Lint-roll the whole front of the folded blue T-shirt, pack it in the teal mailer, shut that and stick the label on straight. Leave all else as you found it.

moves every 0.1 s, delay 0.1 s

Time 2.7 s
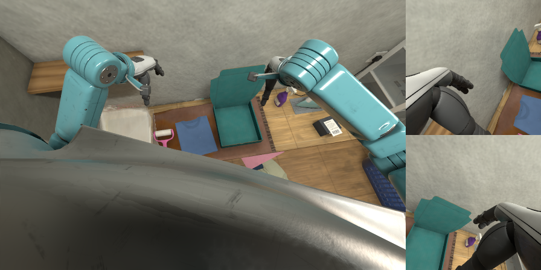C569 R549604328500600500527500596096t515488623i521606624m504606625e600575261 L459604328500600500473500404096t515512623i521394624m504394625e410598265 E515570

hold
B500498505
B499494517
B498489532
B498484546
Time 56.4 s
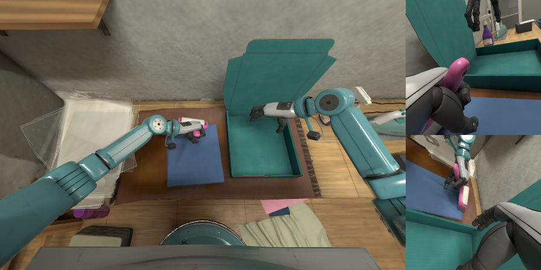C565 R560631323499600500413499550090t515494624i521599625m504599625e606590246 L499660317538587469425510434000t501464622i521458564m505459564e424595263 E500565

L500502494481500498500m500498499
L501501494481500498500
L501501493481500498500i500499501m500505502
L501501488484500499500m500505500
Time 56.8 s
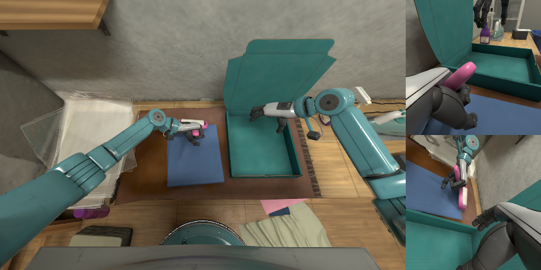C565 R560631323500600501413499550090t515494624i521599625m504599625e606590246 L500659314542574448425495434000t502460621i521459563m505457563e430593268 E500565

L501503481488500500500m500506499
L502504470492500501500i500500501m500505498e486507487
L503503462m500503497e477509478
L503501459i500500498m501500497e476509474
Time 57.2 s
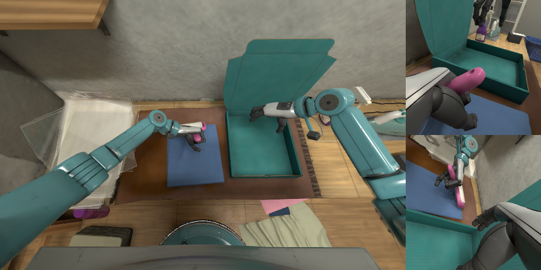C565 R560632323499600500413499550090t515494624i521599625m504599625e606590246 L501659304542567438425488435000t501461621i521458565m505463564e425596263 E500565

L504502457e480508473
L504502458e482507475
L504503458497500500500e484506476
L504503458e486504477
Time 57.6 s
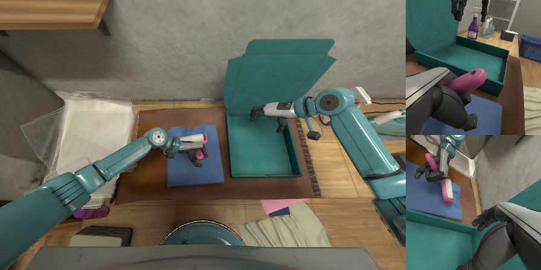C565 R560632323499600500413499550090t515494624i521599625m504599625e606590246 L503659287542567439425488435000t501462621i521458565m506462563e417599252 E500565

L503503458
L503503458
L504503458
L504502458
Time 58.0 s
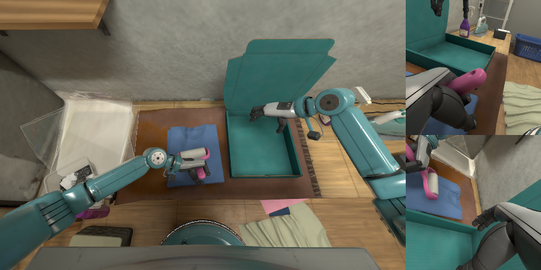C565 R560631323499600501413499550090t515494624i521599625m504599625e606590246 L504659272542567439425488435000t501462621i521458565m506462563e413599245 E500565

L504502458
L504502458
L504502459
L503502465m499496502
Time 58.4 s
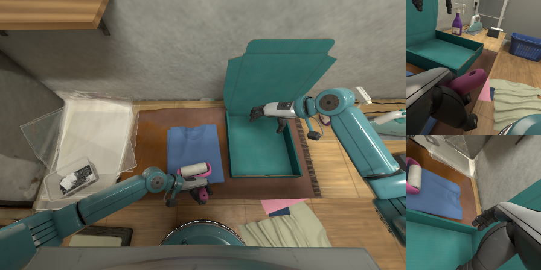C565 R560631323499600501413499550090t515494624i521599625m504599625e606590246 L507659252542567439425488435000t501461621i521458565m506462563e409600232 E500565

L503502472i500500496m498494503
L502501483i500500495m498493503
L501501493497500500500i500500494
Li500500493m501500500
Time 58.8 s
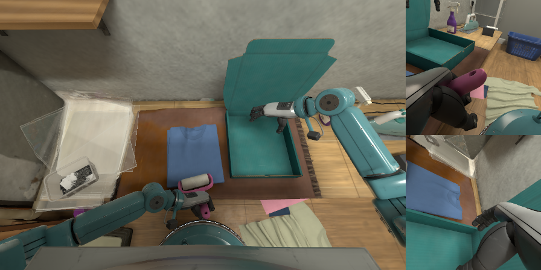C565 R560631323499600501413499550090t515494624i521599625m504599625e606590246 L507659243542567438425488435000t502460621i521458565m504455566e408600228 E500565

Li500500493m502505498
hold
hold
Li500500499
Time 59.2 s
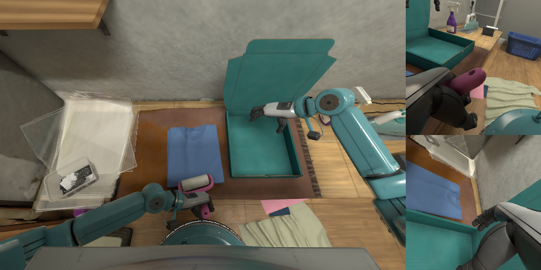C565 R560631323499600501413499550090t515494624i521599625m504599625e606590246 L508659243542567438425488435000t502460621i521458564m506459565e408600228 E500565

Lm499502498
L499501500i500499500m499502497
L496501507497501500500i500500498m498502497
L492501515498503500500i500500496m499500497
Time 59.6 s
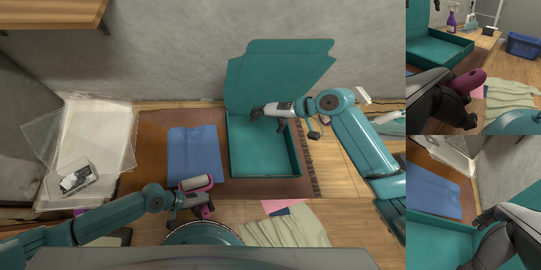C565 R560631322499600501413499550090t515494624i521599625m504599625e606590246 L507659244542566438424487436000t502460621i521457566m505461563e408600229 E500565

L489500523498505500500i500500494m500499498
L488500528498505499500
L489501533i500500499m501499502
L491501537498501500500i500500499m502499503
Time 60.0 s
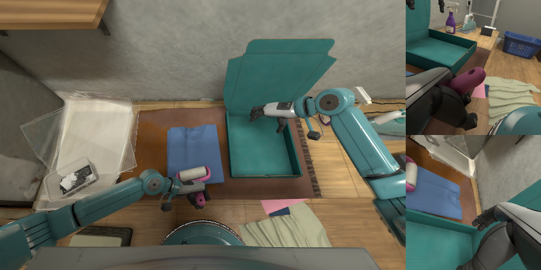C565 R560631323499600501413499550090t515494624i521599625m504599625e606590246 L503659254539566435421488440000t502460621i521458564m505460562e408599235 E500565

L493501540i500501498m502499504
L494501541i499501496m502500503
L494501540i499501494m501501500
L494501540i499500493m500502497
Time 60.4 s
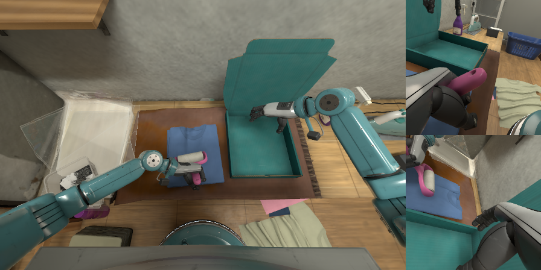C565 R560631323500600501413499550090t515494624i521599625m504599625e606590246 L499659271538566435421488440000t502460621i520458565m507459567e410598244 E500565

L493501540i500500493m498502494
L493501540
L493502539i501499499m499499499
L494502539i501498499m499498501
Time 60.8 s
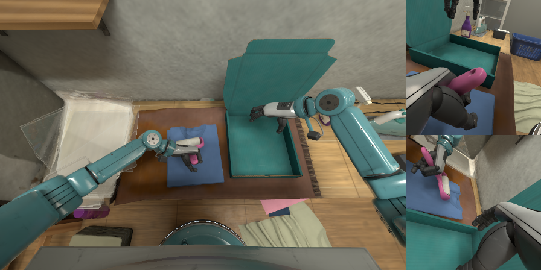C565 R560631323500600501413499550090t515494624i521599625m504599625e606590246 L496659290539566436421488440000t502460621i520459564m505460563e418597257 E500565

L494502540i501497499m500497502
L494501539i501498497m500498502
L495501533i500499495m501500501
L496501525i500500493m501502500
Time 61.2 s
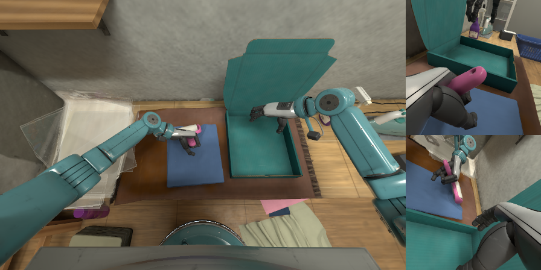C565 R560631322500600500413499550090t515494624i521599625m504599625e606590246 L494659305539566435421488440000t502459621i521456566m505458565e425594266 E500565

L498501513
hold
L500501500i499501499m500500498
L500501499m499500497
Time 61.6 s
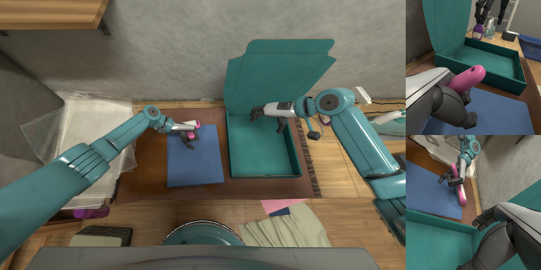C565 R560631323499600501413499550090t515494624i521599625m504599625e606590246 L493659310539566435421488440000t502459621i521458564m506460565e431591271 E500565

Lm499500496
Li499500498m498501497
Li499500497m499501498
Li500499496m500501500
Li501499495m502500502
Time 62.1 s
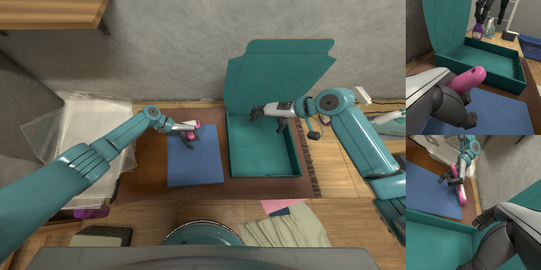C565 R560631323499600501413499550090t515494624i521599625m504599625e606590246 L493659310538566435421487440000t502459621i520458565m504460562e431591271 E500565

hold
Li500500499m501499501
Li500500499
L500501500501500501500i500499499m499499499
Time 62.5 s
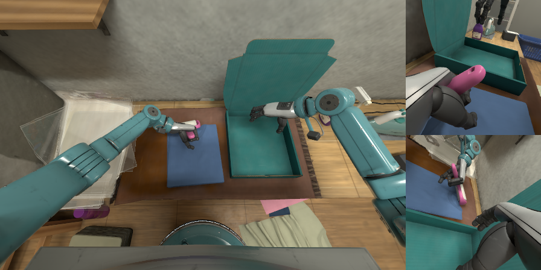C565 R560631323499600501413499550090t515494624i521599625m504599625e606590246 L493659310538566435421488440000t502459621i520458565m506460565e431591271 E500565

L500500501508500501500i500499497e487501495
L499499502513500502500i501499496m499501498
L499497503517500502500
L499495505519500502500i500500497m500502498
